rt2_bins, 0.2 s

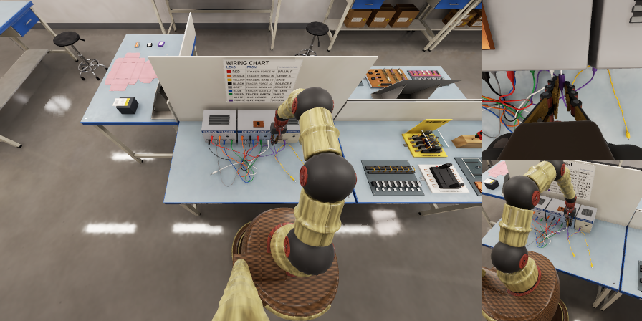R 675 -37 104, 1 0 -100, 2 -100 0, 11. Base. Head 0 63. Camera 44 191 1086, 45 0 -90, 0 -100 0

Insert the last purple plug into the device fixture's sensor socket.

0 133 128 128 128 128 129 255 128 128 128 128 128
